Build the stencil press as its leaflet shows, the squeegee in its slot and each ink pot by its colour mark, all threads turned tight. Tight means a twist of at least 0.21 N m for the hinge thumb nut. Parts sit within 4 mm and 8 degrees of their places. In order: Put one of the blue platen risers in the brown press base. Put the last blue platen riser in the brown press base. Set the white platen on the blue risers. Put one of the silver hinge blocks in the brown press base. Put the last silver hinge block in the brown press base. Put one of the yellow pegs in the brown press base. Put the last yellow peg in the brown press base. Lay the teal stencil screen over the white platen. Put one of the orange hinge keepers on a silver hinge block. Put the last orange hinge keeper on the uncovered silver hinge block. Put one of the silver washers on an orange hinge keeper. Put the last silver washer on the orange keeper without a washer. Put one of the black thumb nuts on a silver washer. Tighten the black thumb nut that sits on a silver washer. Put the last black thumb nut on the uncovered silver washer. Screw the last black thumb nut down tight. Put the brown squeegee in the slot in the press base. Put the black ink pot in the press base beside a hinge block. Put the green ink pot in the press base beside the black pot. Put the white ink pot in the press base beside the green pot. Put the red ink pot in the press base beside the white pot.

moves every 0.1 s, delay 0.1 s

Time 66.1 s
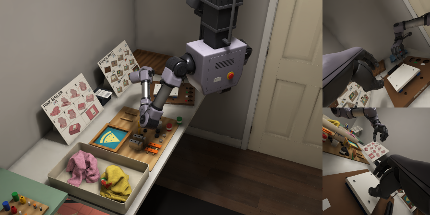C536 R537830786457589481419454464040t515519624i523574625m505575625r489540566l473537559e610809735 L488800744519584550469554421040t515481624i523426626m505426625r489460566l473462559e489803629

R500479500e500479500 L500479500e500479500
R500478500e500479500 L500478500e500479501
R500479500e500478500 L500479500e500479500
R500479500e500479500 L500479500e500479500
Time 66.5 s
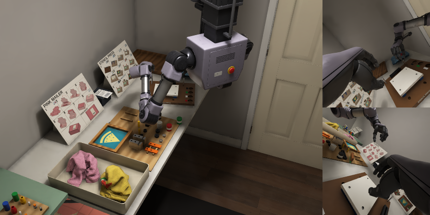C536 R537819786457589481419454464040t515519624i523574625m505575625r489540566l473537559e610800735 L488790744519584550469553421040t515481624i523426626m505426625r489460566l473462559e488794629

R500480500e500479500 L500479500e500479500
R500480500e500479500 L500480500e501479500
R500480500e500479500 L500480500e501479500
R500478500e500478500 L500478500e500478500
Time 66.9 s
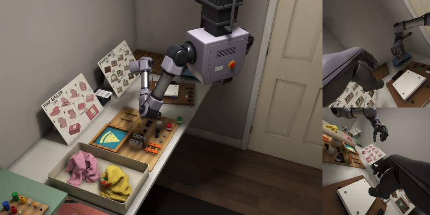C536 R537811786457589481419454464040t515519624i523574625m505575625r489540566l473537559e610791735 L488782744519584550469554421040t515481624i523426626m505426625r489460566l473462559e489785629

R500478500e500478500 L500477500e500478501
R500479500e500479500 L500479500e500479500
R500479500e500479500 L500479500e500479500
R500479500e500479500 L500480500e500479500
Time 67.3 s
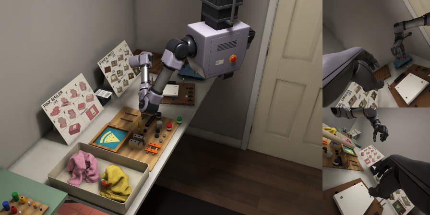C536 R537802786457589481419454464040t515519624i523574625m505575625r489540566l473537559e610782735 L488773744519584550469554421040t515481624i523426626m505426625r489460566l473462559e489776629

R500478500e500478500 L500478500e500478500
R500478500e500478500 L500478500e500478500
R500480500e500479500 L500480500e501479500
R500483500e500479499 L500483500e503480500
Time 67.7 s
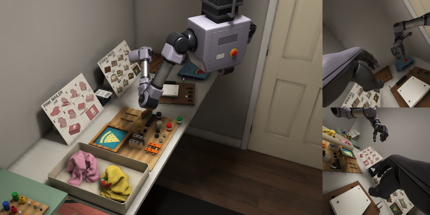C536 R537794786457589481419454464040t515519624i523574625m505575625r489540566l473537559e610774735 L488765744519584550469554421040t515481624i523426626m505426625r489460566l473462559e489767629

R500488500e500482499 L500488500e504483500
R500494500e500489499 L500494500e503490500
hold
hold
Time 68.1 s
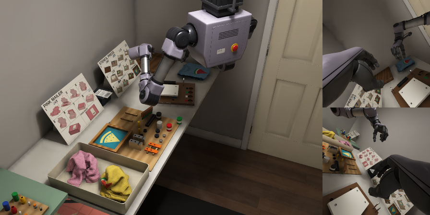C536 R537789786457589481419454464040t515519624i523574625m505575625r489540566l473537559e610766735 L488760744519584550469554421040t515481624i523426626m505426625r489460566l473462559e490760629

hold
hold
R502499500 L500499500
R513499500501505499500t500496500i500504500m500504500
R527500501501512498500t500493500i501508500m500507500
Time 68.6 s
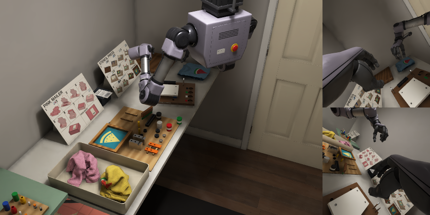C536 R538788786457589482419454464041t515519624i523574625m505575625r489540566l473537559e610766735 L488759744519584550469554421040t515481624i523426626m505426625r489460566l473462559e490761629

R540501501501520496500t500490500i501510500m500510500
R546500502501525495500t500489500i501511500m500511500
R547500501501529494500t500488500i501511500m500511500
R545500501500532493500t500488500i501511500m500511500
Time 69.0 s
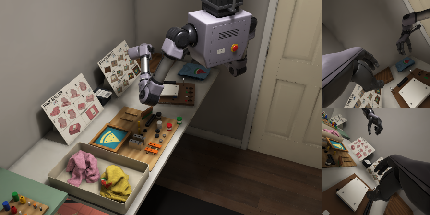C536 R555789787460592496409460490064t515508624i524587625m505587626r489540566l473537559e628770726 L488759744520584550469554421040t515481624i523426626m505426625r489460566l473462559e490760629

R541499501499533493500t500489500i501510500m500511500
R538499501499533493500t500492500i501507500
R536499501498534493500
R533500501497534494500
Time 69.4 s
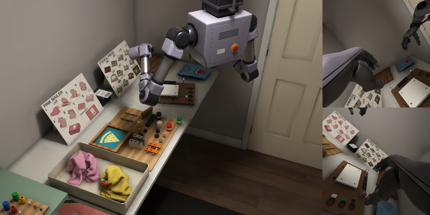C536 R572788788471595511411469533090t515494624i525599625m505599626r489540566l473537559e643770710 L488759744520584550469554421040t515481624i523426626m505426625r489460566l473462559e490760629

R531500502497534494500
R530500503496534494500
R528501503495534494500
R527501503494534494500
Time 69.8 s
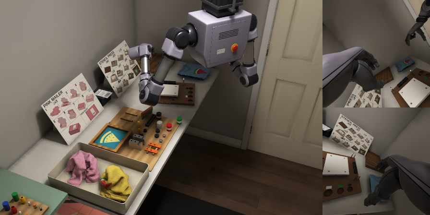C536 R585788789484598516434478572091t515494624i525600625m505600626r489540566l473537559e640770695 L488759744519584550469554421040t515481624i523426626m505426625r489460566l473462559e490761629

R526501502493535495500
R525500503493534496500
R524500503493534497500
R523500503493533498500
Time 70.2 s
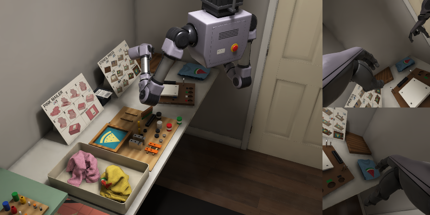C536 R597788790496599511475489596091t515494624i525600625m505600626r489540566l473537559e628771689 L488759744519584550469554421040t515481624i523426626m505426625r489460566l473462559e490761629

R521501503493531499500
R520501503494529499500
R515501502495523499500
R510501501496516499500
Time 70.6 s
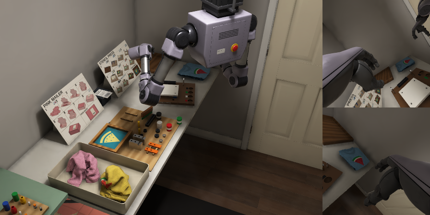C536 R605788791500600503516497599091t515494624i525600625m505600626r489540566l473537559e623771693 L488759744519584550469554421040t515481624i523426626m505426625r489460566l473462559e490761629

R505501501497509500500
R502500501
hold
hold
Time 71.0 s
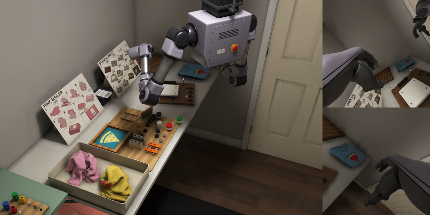C536 R607788791500600500527500596091t515494624i525600625m505600626r489540566l473537559e622772696 L488759744519584550469554421040t515481624i523426626m505426625r489460566l473462559e490761629

hold
B499501504
B498503510
B497506518
B496508526
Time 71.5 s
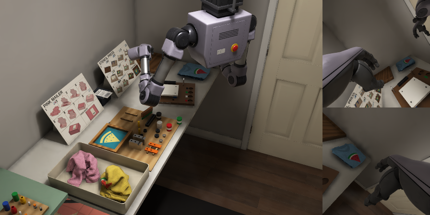C536 R605788791500600500525500597091t515494624i525600625m505600626r489540566l473537559e622772696 L487759742519584550470554421040t515481624i523426626m505426625r489460566l473462559e490761627

B494511534
B493513542
B491515548
B490516554
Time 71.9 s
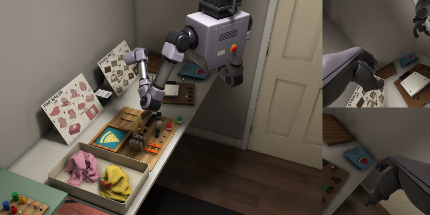C536 R589788789500600500515500599091t515494624i525600625m505600626r489540566l473537559e617772696 L477759727513584552479554418040t515481624i523426626m505426625r489460566l473462559e492760615

B489518559
B488520566
B487522572
B486522574
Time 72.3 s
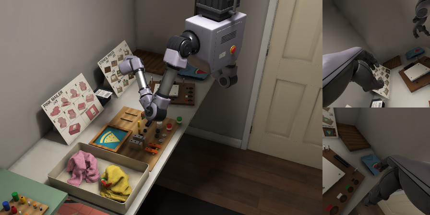C536 R564788780500600500497500600091t515494624i525600625m505600626r489540566l473537559e608772694 L464759700504584553494554416040t515481624i523426626m505426625r489460566l473462559e498760594

B486523578
B485525582
B484526585
B483526586
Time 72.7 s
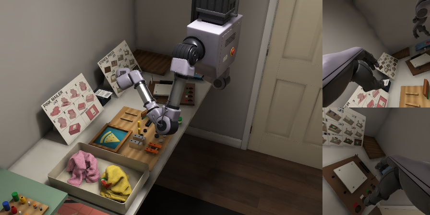C536 R538788766500600500478500597091t515494624i525600625m505600626r489540566l473537559e596772690 L456759668493584553510554416040t515481624i523426626m505426625r489460566l473462559e512760567

B483526587
B483526589
B484526590
B484526587
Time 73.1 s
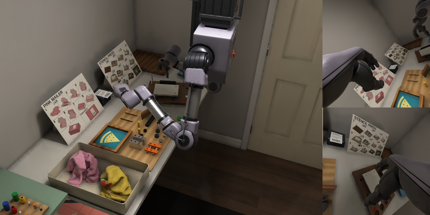C536 R507788738500600500451500587091t515494624i525600625m505600626r489540566l473537559e586772682 L455759620479584549533554422040t515481624i523426626m505426625r489460566l473462559e535760542

B484526586
B484526584
B485525583
B486524579
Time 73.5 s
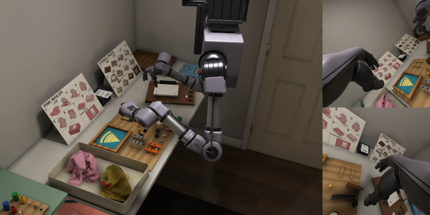C536 R487788707500600500431500573091t515494624i525600625m505600626r489540566l473537559e577772672 L466759580467584543551554433040t515481624i523426626m505426625r489460566l473462559e562760524

B487522572
B487520567
B488519563
B489518559
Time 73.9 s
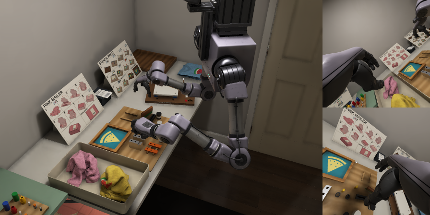C536 R477788678500600500418500557091t515494624i525600625m505600626r489540566l473537559e572772661 L482759550459584535564554445040t515481624i523426626m505426625r489460566l473462559e588760513

B491516551
B492513544
B494511538
B495510532
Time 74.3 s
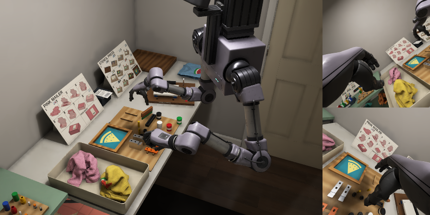C536 R473788656500600500411500545091t515494624i525600625m505600626r489540566l473537559e570772653 L497759531455584529571554455040t515481624i523426626m505426625r489460566l473462559e609760510

B496507523
B497505515
B499502508
hold
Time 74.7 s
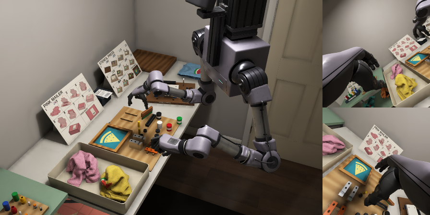C536 R473788647500600500408500539091t515494624i525600625m505600626r489540566l473537559e569772650 L504759523453584526574554459040t515481624i523426626m505426625r489460566l473462559e618760509

hold
hold
hold
hold
R500514500
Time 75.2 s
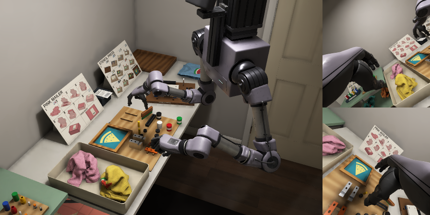C536 R472788647500600500408500539091t515494624i525600625m505600626r489540566l473537559e569772650 L504759523453584526574554459040t515481624i523426626m505426625r489460566l473462559e619761510

R500530500
R501547500
R500557500
R500567500
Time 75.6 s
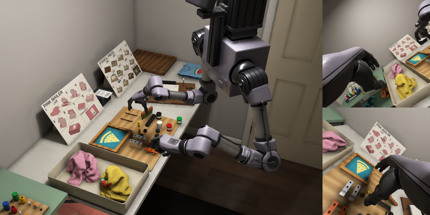C536 R472799647500600500408500539091t515494624i525600625m505600626r489540566l473537559e572771652 L504759523453584526574554459040t515481624i523426626m505426625r489460566l473462559e619761510

R501570500
R501568499
R500560499
R500548499
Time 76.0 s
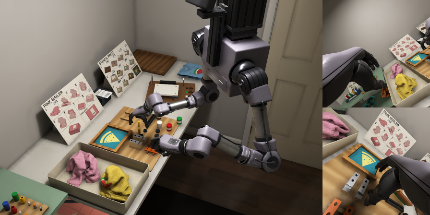C536 R473827647501600500408501539091t515494624i525600625m505600626r489540566l473537559e574771655 L504759523453584526574554459040t515481624i523426626m505426625r489460566l473462559e619761510

R500534500
R500519500
R500507500
hold
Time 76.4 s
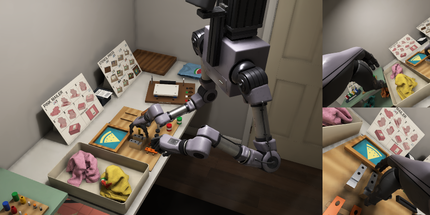C536 R473842647500600500408500539091t515494624i525600625m505600626r489540566l473537559e572771655 L504759523453584526574554459040t515481624i523426626m505426625r489460566l473462559e619761510

hold
R499505500
R499509500
R499512500
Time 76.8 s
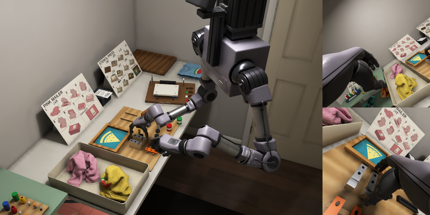C536 R473843647500600500408500539091t515494624i525600625m505600626r489540566l473537559e571771655 L504759523453584526574554459040t515481624i523426626m505426625r489460566l473462559e619761510

R500512501
R500510500
R500507500
hold
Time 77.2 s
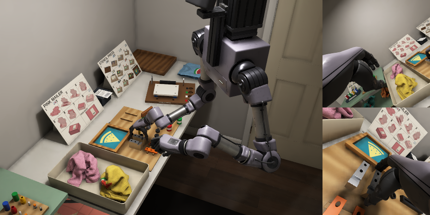C536 R472848647500600500408500539091t515494624i525600625m505600626r489540566l473537559e570772655 L504759523453584526574554459040t515481624i523426626m505426625r489460566l473462559e619761510

hold
hold
Rt500504500i500496500m500497500
Rt500505500i499494500m500496500
Rt500505500m500496500
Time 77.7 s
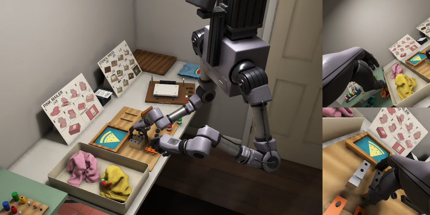C536 R472849647500600500408500539089t515495624i525598625m505599626r489540566l473537559e569772655 L504759523453584526574554459040t515481624i523426626m505426625r489460566l473462559e619761510

Rt500504500i499495500m500496500
Rt500505500i499494500m500496500
Rt500502500i500499500m500495500
Rt500499500m500495500
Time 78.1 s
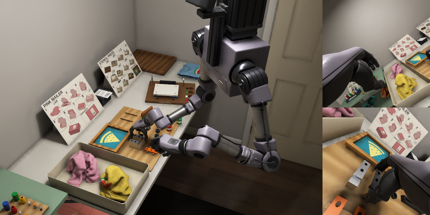C536 R472849647500600500408500539077t515500624i525592625m505593626r489540566l473537559e569772655 L504759523453584526574554459040t515481624i523426626m505426625r489460566l473462559e619761510

Rt500502500i500498500m500500499
Rt501516501i499491501m500495500r500500498l500500499
Rt501531499i499484501m500488499r500500497l500500497
Rt502540496i498480500m500482498
Rr500500497l500500497
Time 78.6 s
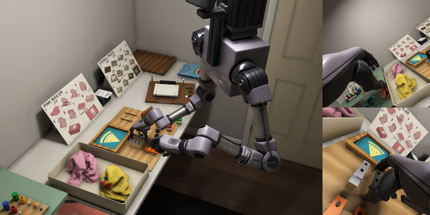C536 R472849647500600500408500539075t515501625i525591626m505591625r489540564l473537558e569772655 L504759523453584526574554459040t515481624i523426626m505426625r489460566l473462559e619761510

Rr500500497l500500498
Rt504538495l500500498
Rr500500497l500500498
hold
Ri498480499r500501497l500501498
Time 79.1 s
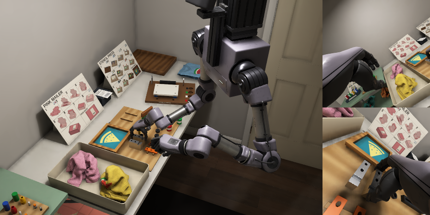C536 R472849647500600500408500539074t514502625i525591626m505591625r489540560l473537554e569772655 L504759523453584526574554459040t515481624i523426626m505426625r489460566l473462559e619761510

R500496500
R500487500
R499474500r500501499l500501499
R499462501
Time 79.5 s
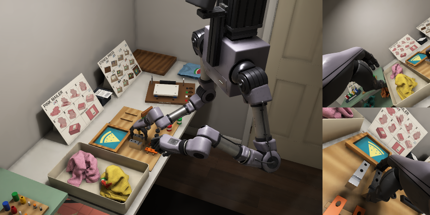C536 R473847647500600500408500539074t514502625i525591626m505591625r488541557l473538552e570772655 L504759523453584526574554459040t515481624i523426626m505426625r489460566l473462559e619761510

R500454500
R500452500r500501499l500501499
R500456500
R499466500501501500500
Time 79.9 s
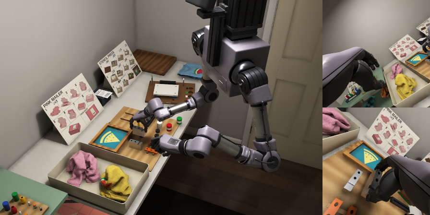C536 R473832647500600500408500539074t514502625i525591625m505591625r488542557l472539552e574771655 L504759523453584526574554459040t515481624i523426626m505426625r489460566l473462559e619760510

R500478499
R500489499500500500500
hold
hold
